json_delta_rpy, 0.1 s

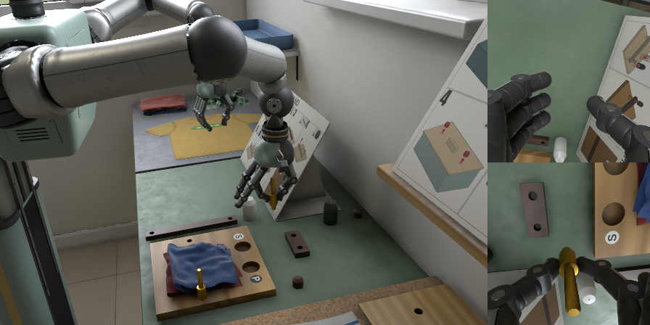R 531 -83 133, -6 0 -100, -99 -11 6, 12, tips 0 -16 144, 23 89 140, 0 14 146, -23 81 144. L 424 298 192, 0 -1 -100, 97 24 0, 36, tips 0 28 145, 23 -26 147, 0 -26 146, -23 -26 147. Base. Camera 377 -990 662, 9 90 -43, 99 -12 -6

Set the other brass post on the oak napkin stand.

{"right": {"position": {"x": -23.6, "y": 2.7, "z": -5.2}, "grip": 0.00}}
